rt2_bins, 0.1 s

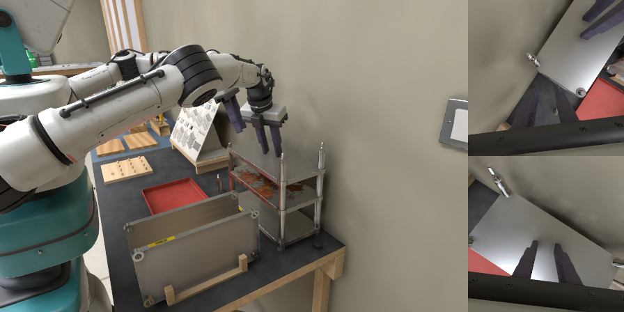R 658 21 249, 32 16 -93, 45 -89 0, 36. L 646 212 281, 27 -20 -94, -73 -69 -6, 34. Base. Camera 192 -678 582, 39 84 -38, 89 -44 -5

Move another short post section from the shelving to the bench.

0 128 128 128 128 128 128 182 135 123 138 123 124 141 187 128 128 128
